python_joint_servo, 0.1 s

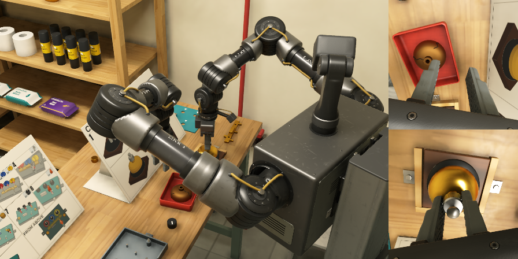R joints 111 6 -116 99 -64 17 -38, 504 -62 927, 0 0 -100, -64 77 0, 23. L joints 120 24 -115 113 -68 20 -90, 483 177 991, 0 0 -100, 100 4 0, 36. Torso joints 692. Base. Camera -363 864 1929, 57 -57 -59, -71 -71 -1
right.servo_j([1.935, 0.107, -2.024, 1.731, -1.110, 0.291, -0.659])
right.gripper.move(0.023)
left.servo_j([2.091, 0.419, -2.009, 1.979, -1.187, 0.347, -1.579])
left.gripper.move(0.036)
torso.move(0.692)
base.move(0.000, 0.000, 0.000)

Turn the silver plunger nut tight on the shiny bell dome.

right.servo_j([1.893, 0.124, -1.953, 1.722, -1.189, 0.265, -0.157])
right.gripper.move(0.000)
left.servo_j([2.091, 0.420, -2.008, 1.980, -1.188, 0.347, -1.578])
